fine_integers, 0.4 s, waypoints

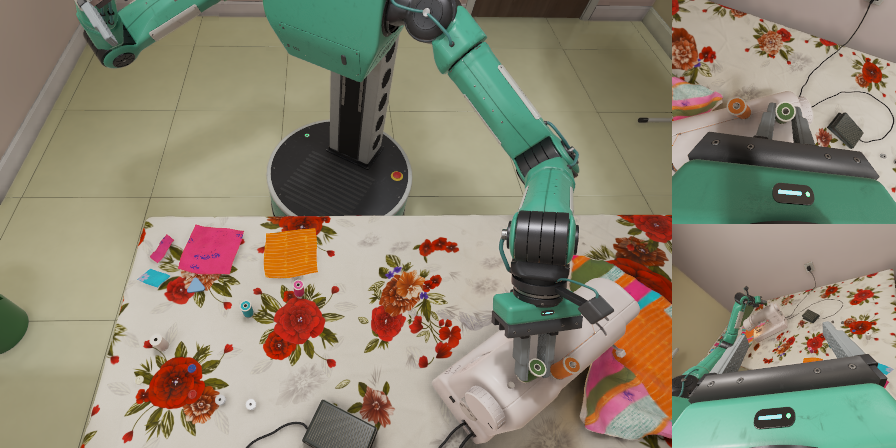R 533 -81 554, 37 88 -29, 81 -46 -36, 110. L 629 681 291, 52 41 -75, 62 -78 0, 24. Camera 906 485 903, -48 -26 -84, -51 86 2
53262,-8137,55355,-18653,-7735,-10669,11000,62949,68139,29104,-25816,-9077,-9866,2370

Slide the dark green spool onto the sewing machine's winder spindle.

53249,-8130,55360,-18640,-7734,-10682,11000,62953,68198,28026,-25814,-9075,-9858,1589
